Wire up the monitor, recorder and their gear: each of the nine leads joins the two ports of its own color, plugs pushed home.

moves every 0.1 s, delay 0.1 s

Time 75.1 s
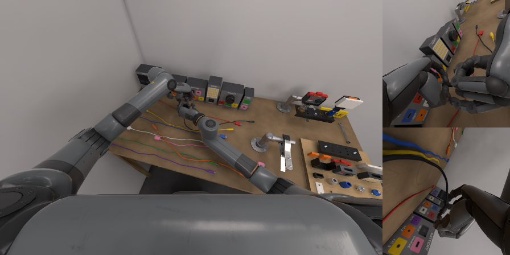C557 R493631369500517598400498500029t525514624i527584625m506535577r488533568e575617257 L493635377507600501414506449000t516466607i525446609m506455564r486457557e419594292 E500558

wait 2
Rt500513500i499486500
Rt499524499i499492502
Rt499524498i498484498
Rt500521497i498484497
Rt501512498i499484497 L500500500
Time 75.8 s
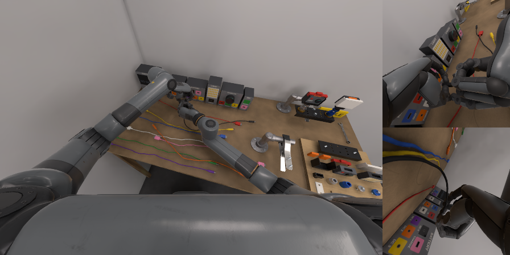C557 R493631369500517598400498500005t524533624i526574626m506535577r488533568e575617257 L493635377507600501414506449000t516466607i525446609m506455564r486457557e418594292 E500558

Ri499485495
Rt501505499i499485494
Rt501507498i499485494
Rt502511496i499485494
Rt502515493i499485493
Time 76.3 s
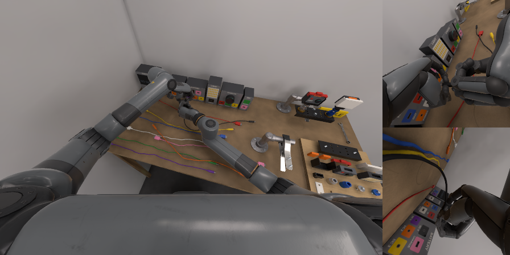C557 R493630369500517598400498500000t525541623i525559622m506535577r488533568e575617257 L493635377507600501414506449000t516466607i525446609m506455564r486457557e419594292 E500558

Rt503519491
Rt503521489
Rt503524487 Lt502492497i499509495
Lt501497499i500503498
R500499499 L500499500t500501500i500499500
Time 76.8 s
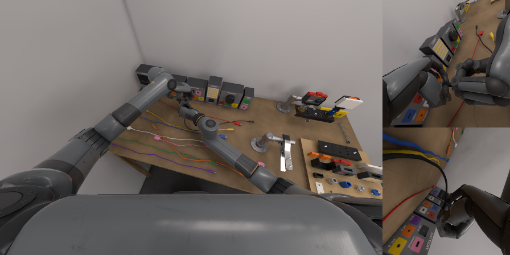C557 R493630369500517598400498500000t525542622i525559622m506535577r488533568e575617257 L493635377507600501414506449000t516466607i525446609m506455564r486457557e419594292 E500558

L500498500t500501500
R500498500 L500498500t500502500i500498500
L500498500t500502500i500498500
L500497500t500506501i501492500m500500502r500501501
L499492502t501511501i501487500m500501505r500501505
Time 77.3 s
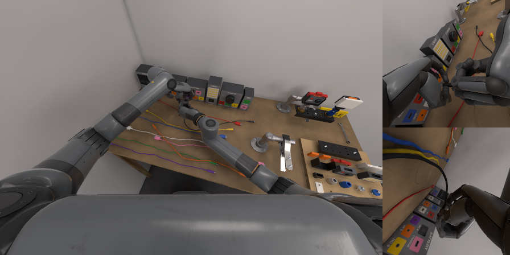C557 R493630369500517598400498500000t525542622i525559622m506535577r488533568e576616258 L493635377507600501414506449002t516468607i525444609m506455564r486457557e418594292 E500558

L495485504t501511502i501487500m500502507r500503507
L480478503t501505500m500501507r500502507
L464474501m500500506r500501505
R500499499 L453475501r500500503
R500499500 L448478504
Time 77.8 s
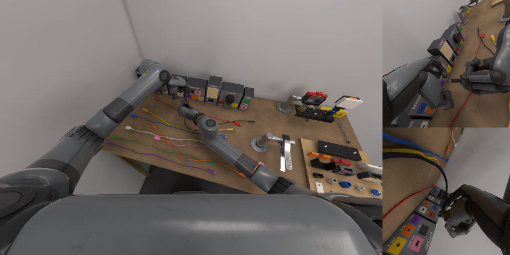C557 R493630369500517598400498500000t525542622i525559622m506535577r488533568e576616258 L484626378507600501414506449019t517479608i526429609m506457572r487460565e413591292 E500558

R500500505500503500500 L455483507m500500501r500500501
R502501511500507500500 L465488508
R504502521500514500500 L479493506
R505504529499519500500e470503511 L491497503
R504507529499517500500e473499517 L497500501
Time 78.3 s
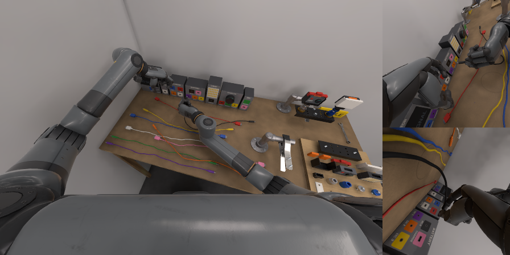C557 R494630375511517598401498512000t525542622i525559622m506535577r488533568e570618259 L463618382507600501414507449019t517478608i526429609m506456574r487460566e404585290 E500558

R505510527500513500500e484495521
R505508518500507500500 L501501500
R503504508
hold
R500501499
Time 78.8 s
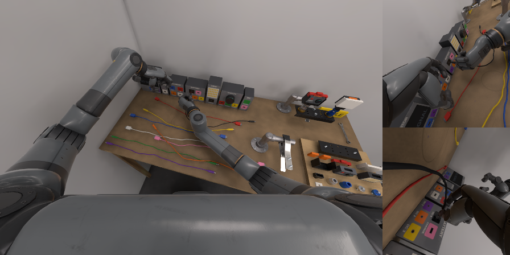C558 R497634386530518594405498531000t525542622i525559622m506535577r488533568e563616267 L462618382507600501414506449019t517478608i526429609m506456575r487460566e404585290 E500558

hold
hold
hold
hold
R500499501499500500500
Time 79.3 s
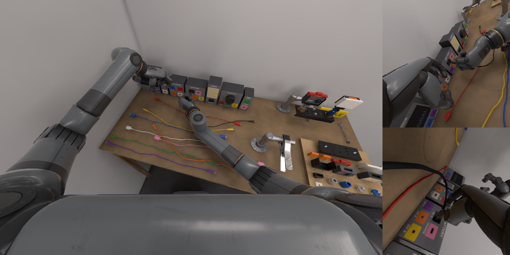C557 R497635386530518594405498531000t525542622i525559622m506535577r488533568e563616267 L463618382507600501414506449019t517478608i526429609m506456575r487460566e404585290 E500558

R500498502498500500500e504498505
R500498502498500501500e505497506
R502499503497500501500 L500500500
R501498503
R501499503
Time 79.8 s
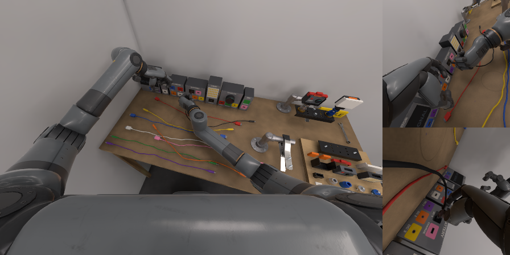C557 R498634387530522593405499531000t525542622i525559622m506535577r488533568e564615269 L463618382507600501414506449019t517478608i526429609m506456575r487460566e404585290 E500558

R501500503
R501499504
R501499504
R501500504
hold
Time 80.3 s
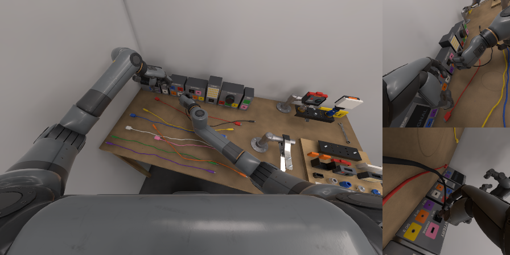C557 R498634389530522593405499531000t525542622i525559622m506535577r488533568e564615270 L463618382507600501414506449019t517478608i526429609m506456575r487460566e404585290 E500558

hold
hold
R502500504
R503499505500501500500
R504499507
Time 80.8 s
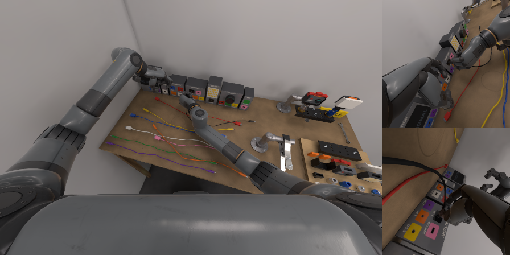C557 R498634389529522593405499530000t525542622i525559622m506535577r488533568e564615271 L463618382507600501415506449019t517478608i526429609m506456575r487460566e404585291 E500558

R504499508500502500500
R504500509
R505500510t499503500
R507501511t499504500
R508501512t498506499
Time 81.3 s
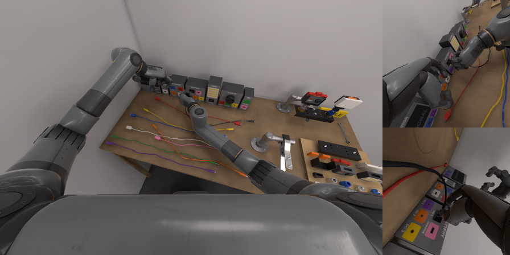C557 R498633391530523592405498532000t526543621i525560622m506535577r488533568e563614273 L463617382507600501415507449019t517478608i526429609m506456575r487460566e405585291 E500558

R507501511t498511498
R506500511t498518496
R505500508t498523493
R504500506
R503500504
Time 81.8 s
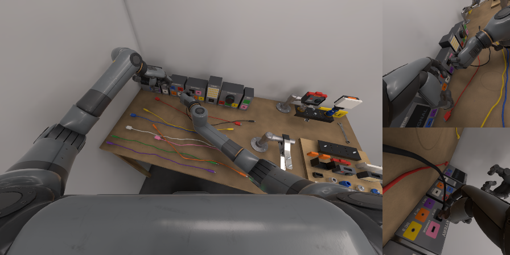C557 R499633392531523592405499532000t524539625i524556621m506535577r488533568e563614273 L463617382507600501415507449019t517478608i526429609m506456575r487460566e405585291 E500558

R502500502
R501500500
hold
hold
Rt502496500i500496497
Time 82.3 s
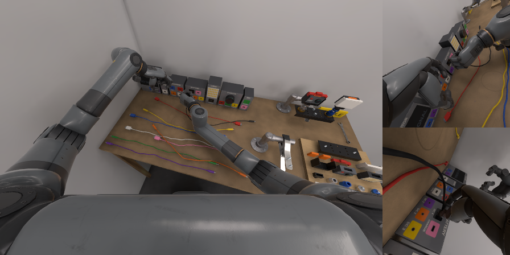C557 R499633391531523592405499532000t520544624i525557621m506535577r488533568e563614272 L463618382507600501414506449019t517478608i526429609m506456575r487460566e404585290 E500558

Rt512482501i501507499
Rt508483501i501509500
R502503500t509483500i501512503
Rt499485500i501515503
Rt497493500i501512503
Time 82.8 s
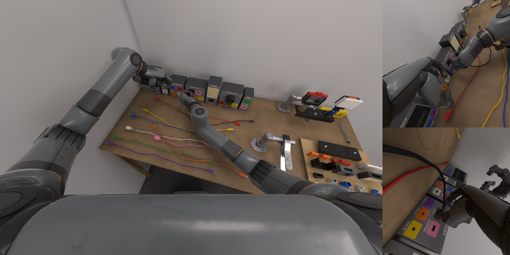C557 R499634391531523592405499532003t529530624i525564621m506535577r488533568e563614271 L463618382507600501414506449019t517478608i526429609m506456575r487460566e404585290 E500558

Rt496498500i501507502
Rt497502500
Ri500499501
hold
hold
Lt508489501i500504502m500504499r500503499
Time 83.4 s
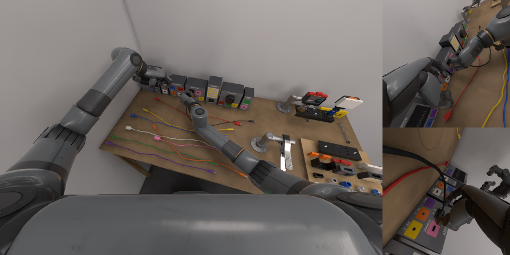C557 R499634391531523592405499532014t525524624i526575625m506535577r488533568e563614271 L463618382507600501414506449019t517478608i526429609m506456575r487460566e404585290 E500558

hold
Lt507489500m500504499r500503499
Lt503492500i499504501m500504499r500503499
Lm500503500r500503500
Lt501497501i500504501
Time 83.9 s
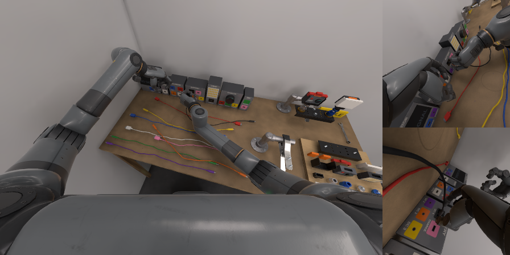C557 R499634391531523592405499532014t525524624i526574625m506535577r488533568e563614271 L463618382507600501415506449000t526465609i526434612m506462573r487464565e404585290 E500558

Lt501500503i500504501m500502502r500502501
Lt500501504i500504501r500501502
Lt500502504i500504501m500501502r500501502
Lt500502504m500501501
Lt500502503i500501501
Lt500502503i500499502
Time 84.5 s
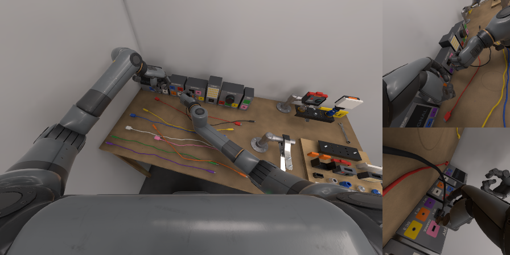C557 R499634391531523592405499532014t525524624i526574625m506535577r488533568e563614271 L463618382507600501414506449000t526466615i525441614m506465576r488467568e404585290 E500558

R499499499t495487499i501511497m500509498r499507499
R498497494t493486494i501507488 Lt499501502i500499502
R496493486t493492486i500501485 Lt499501502i500498502
R494484476t496499485i500494488
R493475469500501501500t498504489i499491495 Lt500501502i500498502
R501469467499504504500t499508495i499490498 Lt500502502i500498502
